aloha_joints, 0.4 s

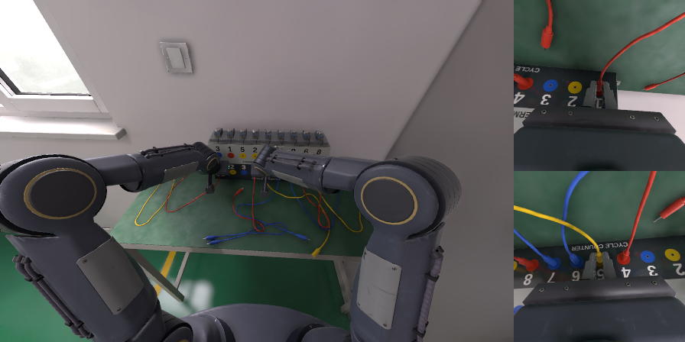R joints -37 37 -7 89 -48 41 59, 576 -1 855, 60 0 -80, -1 100 0, 11. L joints -15 21 -6 99 -40 32 33, 576 192 855, 58 1 -81, -1 100 0, 11. Torso joints 313. Base. Camera 53 6 1334, 75 5 -66, 6 -100 0
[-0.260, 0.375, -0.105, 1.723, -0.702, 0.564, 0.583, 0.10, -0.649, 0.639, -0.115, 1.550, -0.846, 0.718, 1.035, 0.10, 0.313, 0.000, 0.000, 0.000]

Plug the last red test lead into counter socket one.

[-0.252, 0.380, -0.099, 1.712, -0.695, 0.561, 0.569, 0.00, -0.653, 0.636, -0.118, 1.553, -0.851, 0.719, 1.041, 0.00, 0.313, 0.001, 0.000, -0.001]
